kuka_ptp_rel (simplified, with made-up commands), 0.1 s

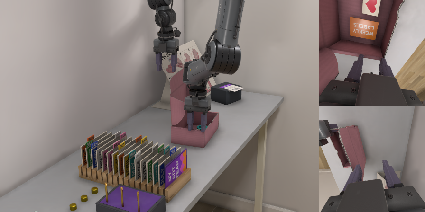R joints 72 18 -106 99 -72 -20 84, 371 -53 1063, 0 0 -100, 100 -6 0, 54. L joints 1 21 -60 89 -32 -72 -2, 209 77 866, 0 8 -100, -100 6 0, 42. Torso joints 786. Base. Camera -181 1647 1552, 31 -89 -34, -95 -32 -3

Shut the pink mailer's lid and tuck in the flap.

R: PTP_REL {A1 -0.59, A2 -0.01, A3 -0.21, A4 1.76, A5 -0.35, A6 -1.22, A7 1.74}
L: PTP_REL {A1 0.07, A2 -0.02, A3 -0.05, A4 -0.12, A5 0.05, A6 0.08, A7 -0.02}
L: GRIP(42.4)
